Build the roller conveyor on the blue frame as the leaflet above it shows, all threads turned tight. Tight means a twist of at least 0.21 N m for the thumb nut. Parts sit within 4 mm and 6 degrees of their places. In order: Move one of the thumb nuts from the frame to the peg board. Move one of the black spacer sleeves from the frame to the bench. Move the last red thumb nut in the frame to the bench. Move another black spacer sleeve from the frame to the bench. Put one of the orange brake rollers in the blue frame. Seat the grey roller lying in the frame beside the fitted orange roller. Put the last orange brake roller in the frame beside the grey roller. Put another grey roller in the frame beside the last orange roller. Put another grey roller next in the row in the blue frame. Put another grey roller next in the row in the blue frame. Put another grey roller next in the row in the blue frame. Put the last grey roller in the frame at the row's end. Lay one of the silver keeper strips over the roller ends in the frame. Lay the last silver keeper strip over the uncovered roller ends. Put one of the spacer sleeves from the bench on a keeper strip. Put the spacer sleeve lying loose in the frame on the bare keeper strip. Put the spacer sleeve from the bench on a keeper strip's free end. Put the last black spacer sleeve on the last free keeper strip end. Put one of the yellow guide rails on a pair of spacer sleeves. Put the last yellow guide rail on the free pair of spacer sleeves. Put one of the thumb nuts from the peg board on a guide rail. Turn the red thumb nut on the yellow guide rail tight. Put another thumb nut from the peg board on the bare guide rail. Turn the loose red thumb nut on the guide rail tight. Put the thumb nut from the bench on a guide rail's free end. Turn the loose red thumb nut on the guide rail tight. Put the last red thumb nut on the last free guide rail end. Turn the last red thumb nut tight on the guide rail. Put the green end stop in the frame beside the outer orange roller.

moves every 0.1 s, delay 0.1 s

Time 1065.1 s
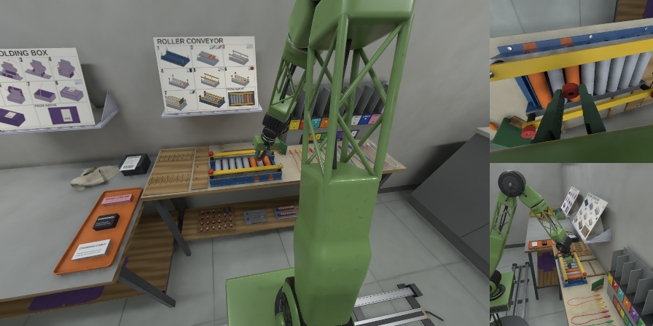C542 R520639402477596516406482472026e537481328

R528494493508490498500
R531494493509489498500
R532494492510488497500
R530494492509488497500
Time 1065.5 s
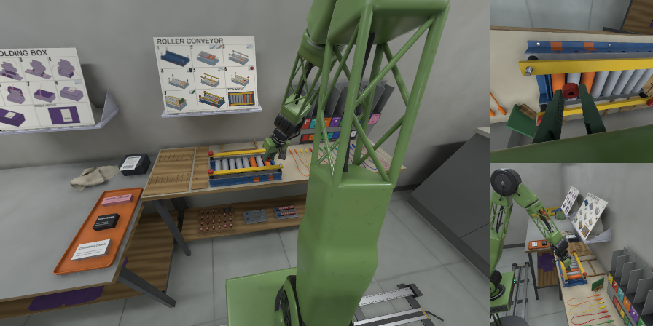C542 R532636399477594525411490455026e544479321

R527495493508489497500
R523496494507491498500
R517497495506493498500
R512497497504495499500
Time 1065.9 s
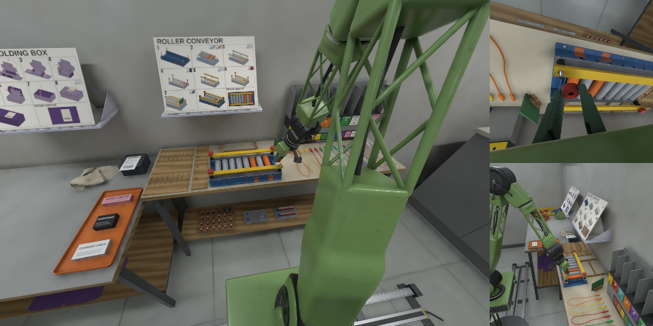C542 R542634396476592532418499442026e549477317

R507499499
hold
hold
hold
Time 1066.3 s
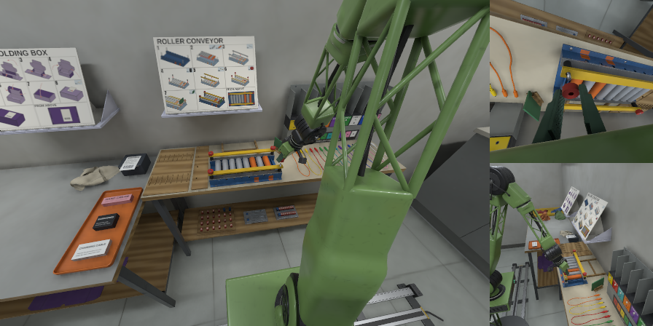C542 R544634395476591532419499441026e550477316

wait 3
R499500500
R498500500
hold
hold
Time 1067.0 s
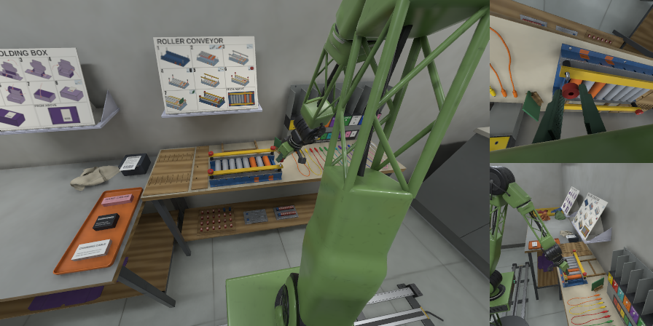C542 R543634395476591532419499441026e549477316

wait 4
R501502500
R502504500501500499500
R502509500
R501512500
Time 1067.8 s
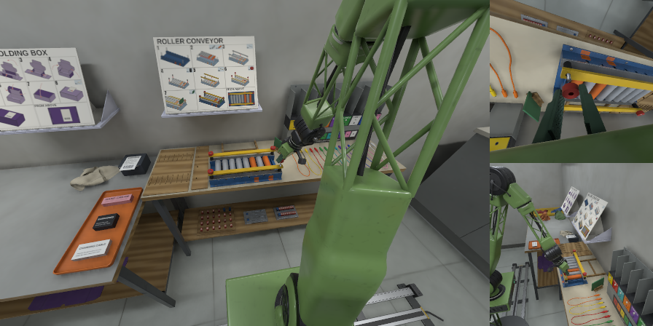C542 R544636395476591533419501441026e550477318

R501513501
R500511500
R500509500
R500506500
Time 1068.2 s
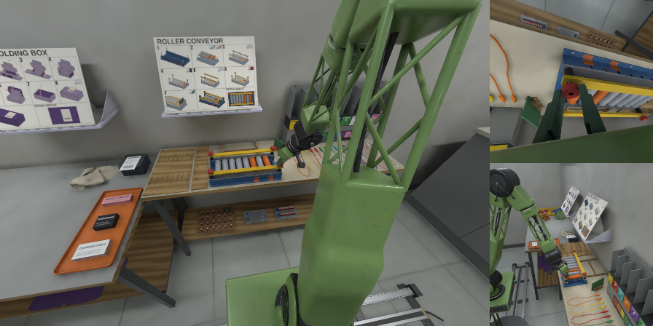C542 R544641395476591533419501441026e551480323

R500503500
hold
hold
R500502500500500500510
R500501500500499500500
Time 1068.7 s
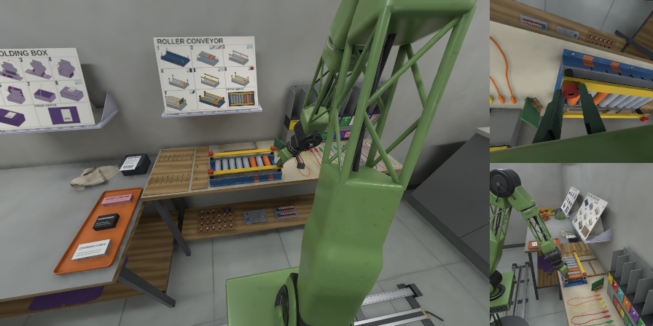C542 R544641395476591533419501441027e551480323

R500501500499495499500
R500500499499491497500
R500500499499488496500
R500500499499485495500
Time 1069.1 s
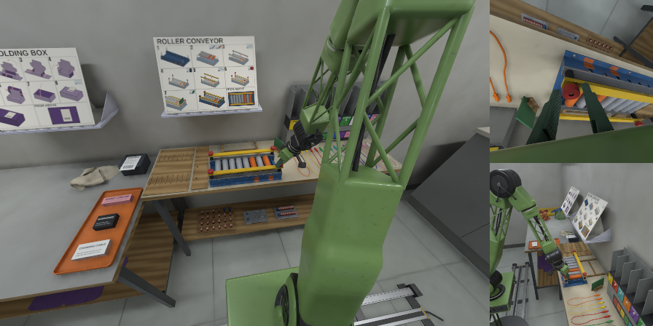C542 R544641395476592529427502432036e551480324

R500500499499483495500
R500500499499483495500
R501500499499483494500
R500500499499483494500
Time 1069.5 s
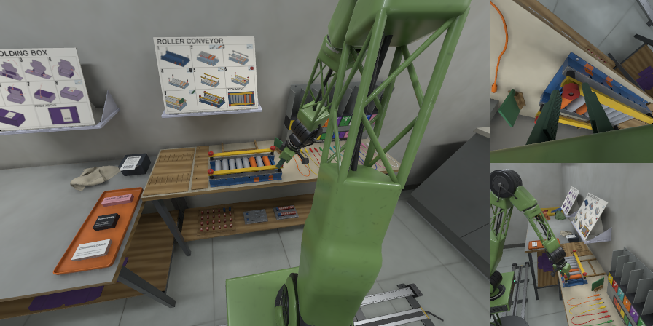C542 R544641395477595521447506415036e550480325

R500500499499483495500
R501501499499483495500
R501501499499483495500
R500500499499483494500
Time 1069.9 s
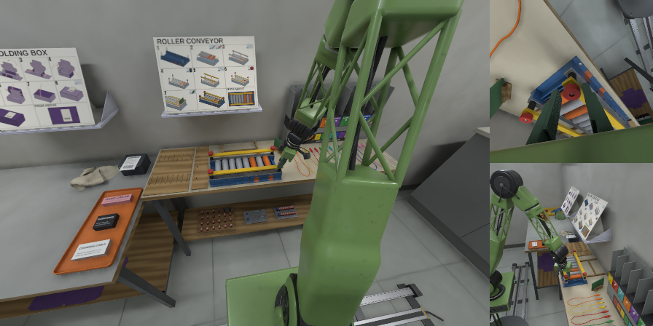C542 R544641394480597514472508404036e549481326

R500500499499483494500
R501501499499483495500
R501501499499483495500
R501500500499483494500
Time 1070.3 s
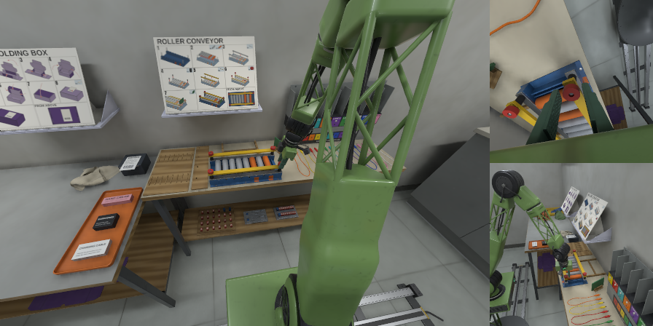C542 R545642394485599508498508400036e548481328

R500500499499483494500
R501501499499483495500
R501501499499483495500
R501501500499483495500
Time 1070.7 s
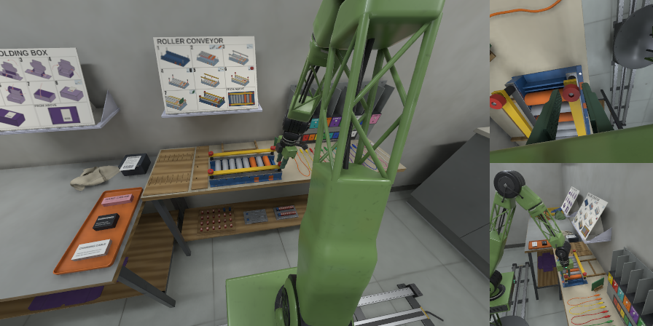C542 R545642393492600503524505403036e546482329

R501501500500484495500
R501501500500486495500
R500500499499489496500
R500500500499491497500
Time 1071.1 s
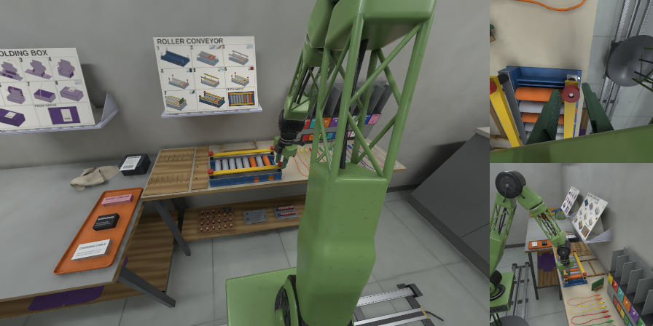C542 R545642393498600501544502410036e544482329

R501500500500493498500
R500500500500496499500
hold
hold
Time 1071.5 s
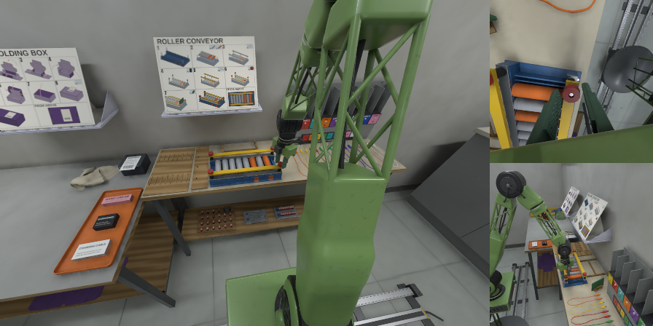C542 R545642393500600500550500414036e543482330

hold
R500500499500483500497
R500500499500465499500
R500500500500459499500
R500501500500459500500
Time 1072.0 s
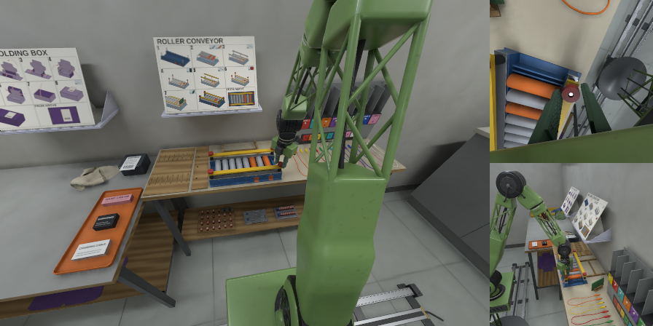C542 R545642393501600500580500441033e543482329

R500500500500460500500
R500500500500473500500
hold
R500500500500498500500
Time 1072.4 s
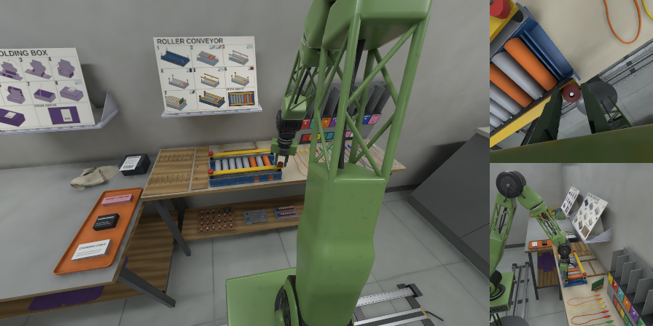C542 R545642393500600501597500476033e543482330

hold
R500500500500502500486
R500501500500515500500
R500501500500531500500
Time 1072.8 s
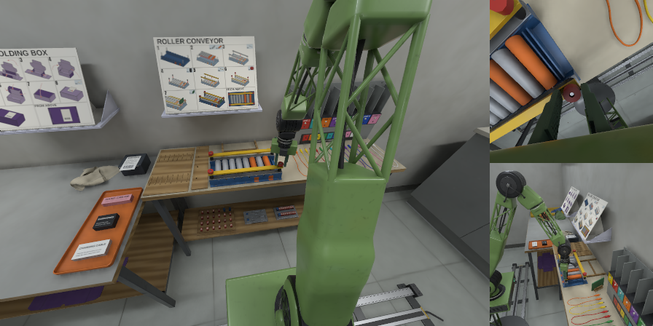C542 R545642393500600501596500473031e543482330

R500500500500539500500
R500500500500541500500
R500501500500542501500
R499501500500542500491
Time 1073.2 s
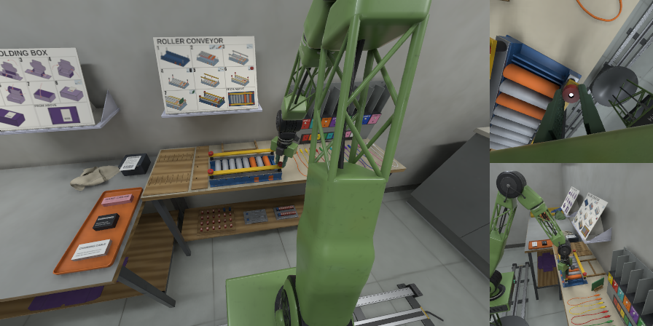C542 R545642393500600500566500425025e543482330

R500501500500542500500
R500501500500542500500
R500501499500541500500
R500501499500541501500
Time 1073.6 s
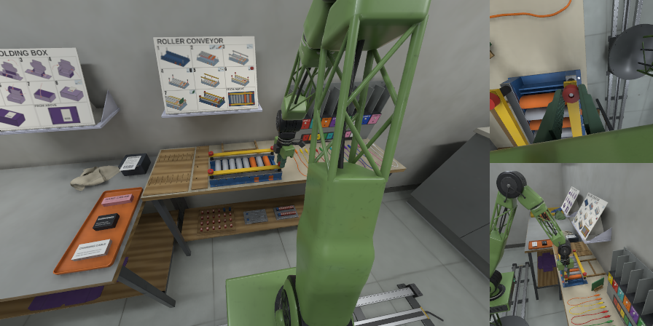C542 R545642393501600500501500400025e543482330

R500501499500542501500
R500501499500542500500
R500501499500542500500
R500501499501542500500
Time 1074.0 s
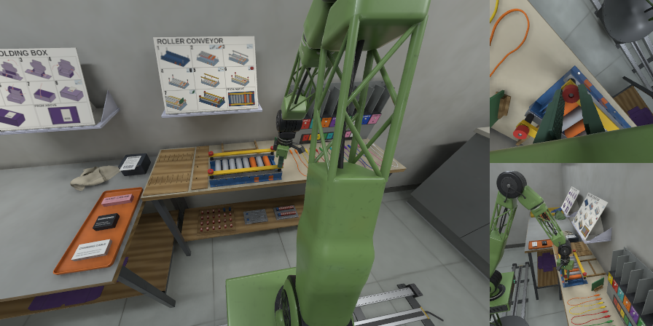C542 R545642393500600500449500414025e543482330

R500501499501541500500
R500501499500541500500
R500501499500542500500
R499501499500542500500
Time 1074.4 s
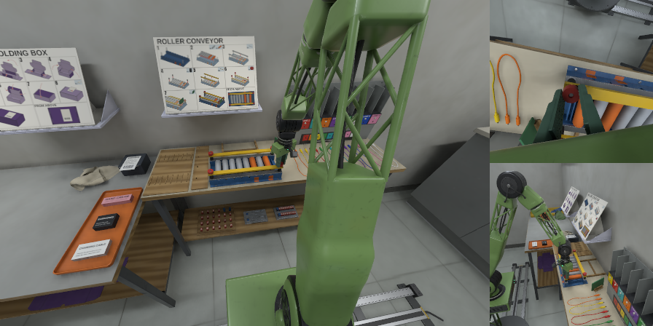C542 R545642393500600500408500460025e543482330

R499501499500542500500
R499501499501541500500
R499501499501541500500
R499501498500542500500
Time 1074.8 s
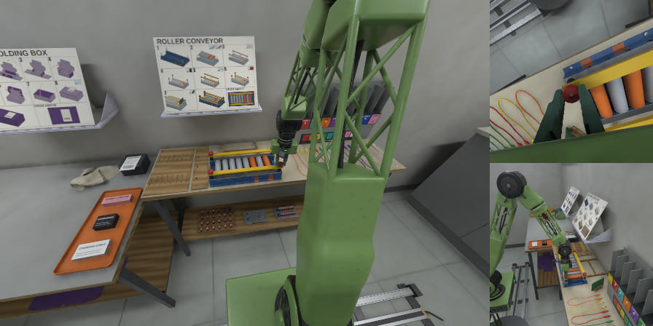C542 R545642393501600500402500521025e543482330

R499501498500542501500
R499501499500541501500
R499501499500541500500
R498501499500542500500
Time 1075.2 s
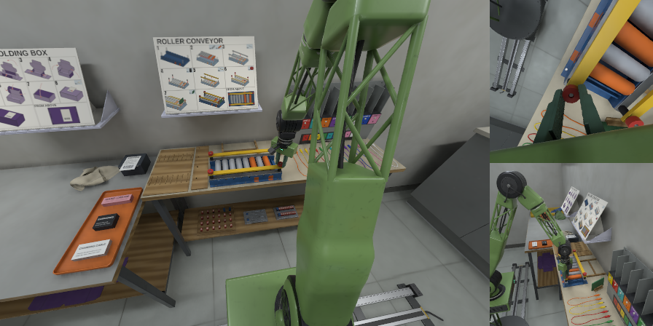C542 R546643393501600500433500575025e543482330

R498501499500542501500
R498501499501542501500
R498501499501541500500
R498501499500541501500
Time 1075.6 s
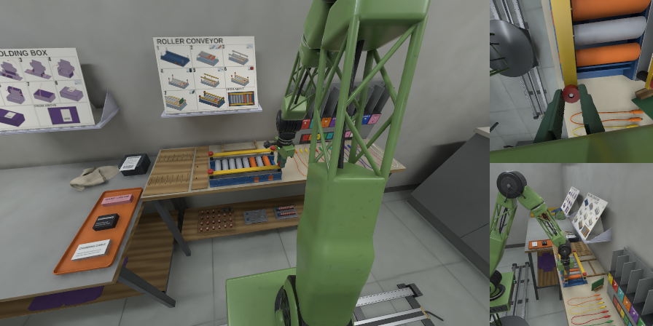C542 R546643393501600500490500600025e543482330

R498501499501542501500
R498501499501542500500
R498501499500541501500
R498501500500541501500
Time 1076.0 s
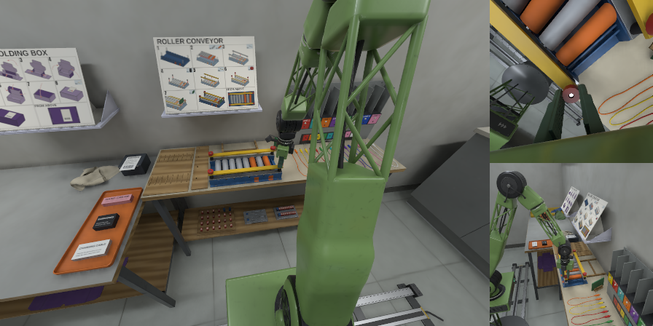C542 R546643393501600500550500586025e543482330

R498501500501542500500
R498501500501542500500
R498501500501542501500
R499501500501535501500
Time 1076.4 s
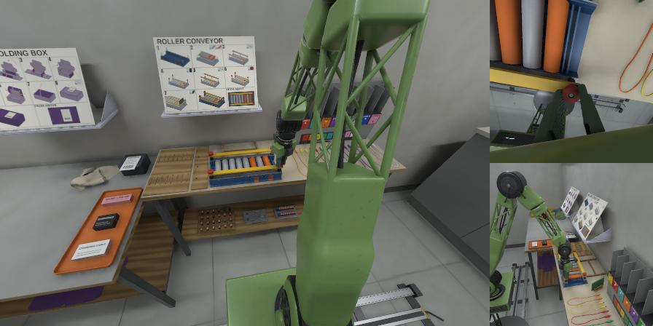C542 R545643393501600500592499540025e543482330

R499501500501519500500
hold
hold
R499501500500483500510
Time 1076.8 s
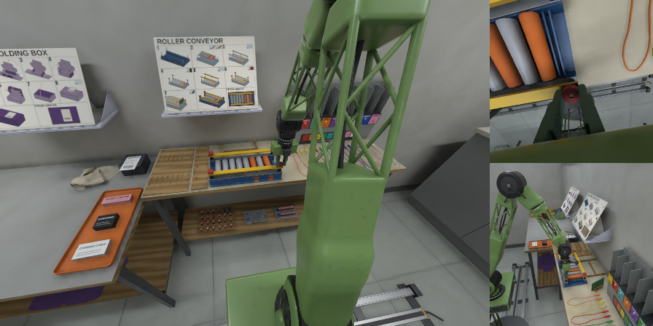C542 R546643393501600500599499516025e543482330

R499501500500466500509
R499500500500459500500
R500499500500459500500
R500499500500460500500
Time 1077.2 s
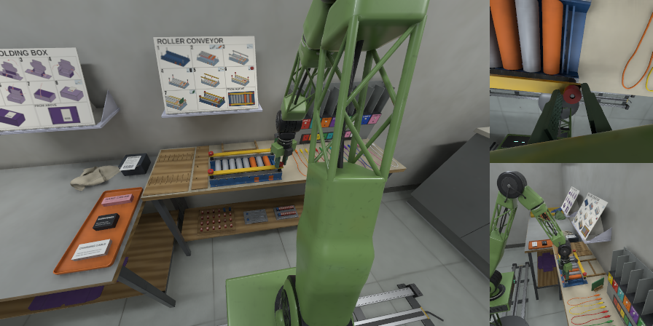C542 R545643393501600500580500560034e543482330

R500500500500460500500
R500499500500460500500
R500500500500460500500
R500500500500460500500
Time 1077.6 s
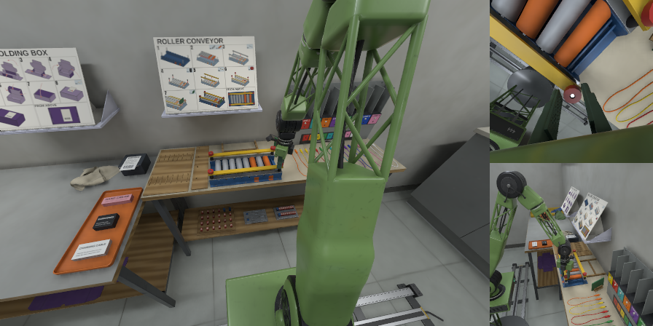C542 R545642393501600500532500595034e543482330

R500500500500460500500
R501500500500460500500
R501500500500460500500
R500500500500460500500
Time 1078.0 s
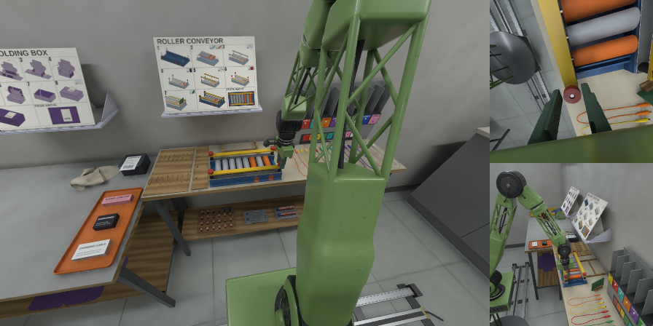C542 R545642393500600501473499596034e543482330

R499500500500460500500
R500500500499460500500
R500500500499460500500
R500500500500460500500
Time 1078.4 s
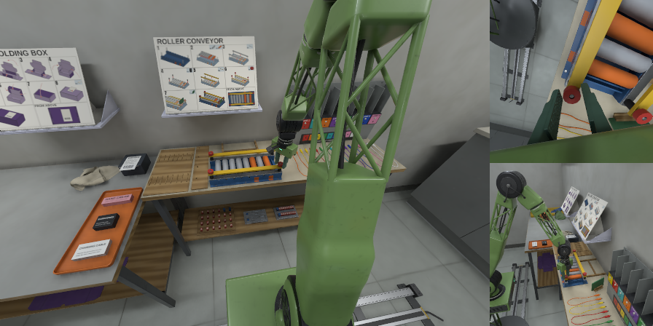C542 R545642393500600500423500564034e543482330

R500500500500460500500
R500500500500459500500
R500500500500459500500
R500500500500460500500
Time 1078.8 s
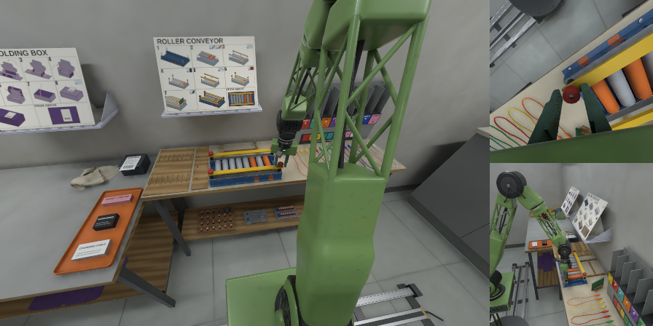C542 R545642393500600500400500508034e543482330

R500500500500460500500
R500500500500460500500
R500500500500460499500
R500500500500460499500
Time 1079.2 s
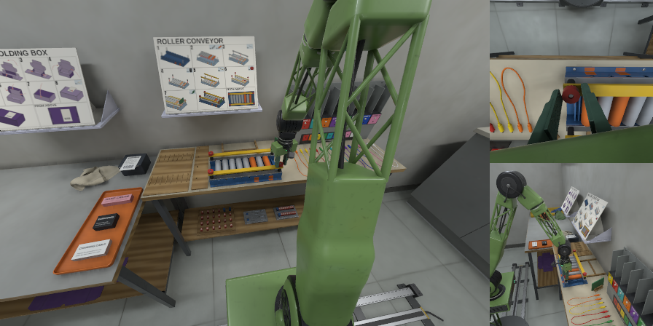C542 R545642393500600500413500450034e543482330

R500500500500460500500
R500500500500460500500
R500500500500460500500
R500500500500460500500
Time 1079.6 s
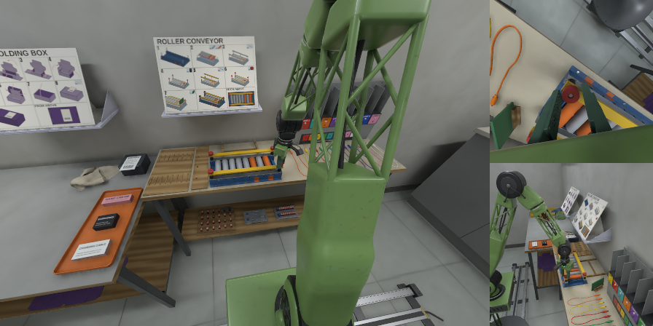C542 R545642393500600500457500410034e543482330

R500500500500460500500
R500500500500460500500
R500500500500460500500
R500500500500460500500
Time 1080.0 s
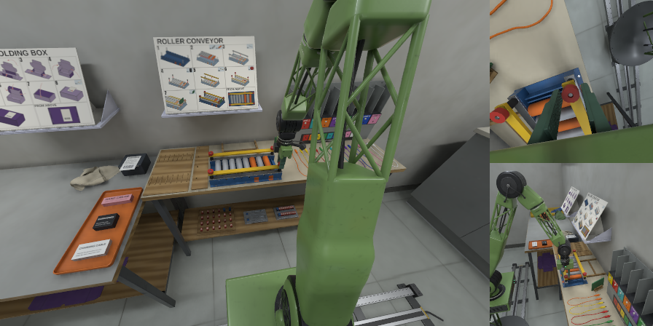C542 R545642393500600500516500401034e543482330

R500500500500460500500
R500500500500460500500
R500500500500460500500
R500500500500460499500
